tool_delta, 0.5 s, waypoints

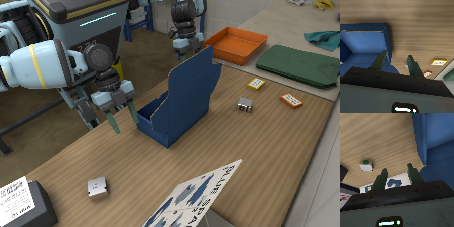R -150 460 460, 24 93 -28, 78 -1 63, 55. L 74 451 762, 17 96 -24, 83 -1 55, 57. Base. Camera 595, -2 68 74, 100 4 0

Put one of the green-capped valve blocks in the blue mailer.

R469388524510517527521 L526534473509511528509 B500500500
